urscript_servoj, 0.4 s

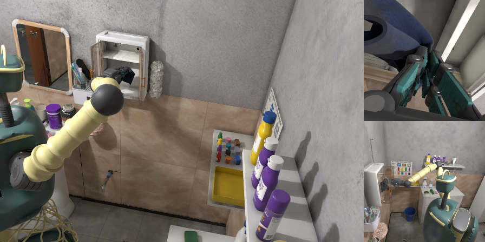R joints 146 23 62 124 24 51 31, 676 153 1405, 86 52 0, 0 0 100, 5. Torso joints 629. Base. Camera 14 -1268 2110, 52 65 -55, 82 -57 11
servoj([2.5496, 0.4097, 1.0861, 2.1668, 0.4213, 0.8914, 0.5439])
rq_move(243)
set_torso([0.629])
set_base([0.000, 0.000, 0.0000])

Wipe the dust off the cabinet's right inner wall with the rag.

servoj([2.6569, 0.4036, 1.0854, 2.0617, 0.5820, 0.7598, 0.4591])
rq_move(246)
set_base([0.000, 0.000, -0.0002])
